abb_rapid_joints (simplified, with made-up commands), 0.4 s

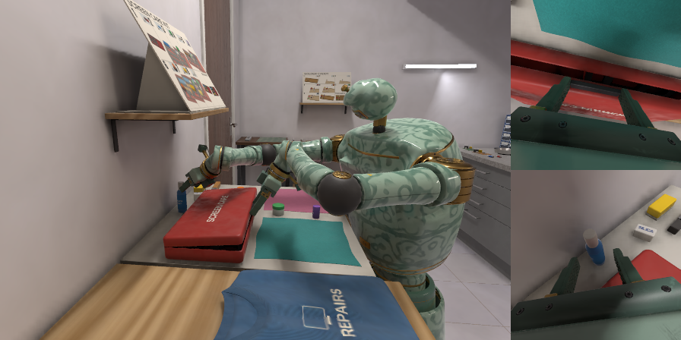R joints 102 21 -77 72 75 -131 -43, 743 -254 110, 49 -62 -61, -78 -63 1, 56. L joints 107 9 -83 106 94 -107 109, 543 -63 86, 50 -18 -85, 35 94 0, 80. Torso joints 154. Base. Camera 770 781 427, -25 -94 -24, -97 26 1
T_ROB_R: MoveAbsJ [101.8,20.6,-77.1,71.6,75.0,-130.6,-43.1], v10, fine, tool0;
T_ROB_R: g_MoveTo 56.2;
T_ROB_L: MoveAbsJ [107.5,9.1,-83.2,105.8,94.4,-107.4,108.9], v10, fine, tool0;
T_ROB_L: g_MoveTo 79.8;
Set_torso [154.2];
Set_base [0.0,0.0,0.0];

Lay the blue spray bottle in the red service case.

T_ROB_R: MoveAbsJ [101.6,19.8,-77.7,68.5,71.7,-125.8,-46.6], v40, fine, tool0;
T_ROB_L: MoveAbsJ [107.2,9.1,-83.0,105.3,94.0,-107.1,108.2], v10, fine, tool0;
T_ROB_L: g_MoveTo 70.0;
Set_base [-0.1,0.0,0.0];
